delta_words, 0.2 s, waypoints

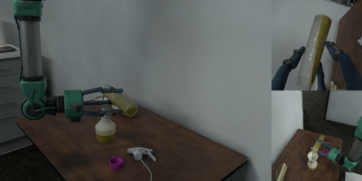R -59 353 869, 97 3 26, 19 58 -79, 70. Camera 1308, 0 34 94, 100 -1 0

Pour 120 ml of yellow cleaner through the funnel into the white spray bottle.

R up 2 tipnear 1 tipright 1 close 6
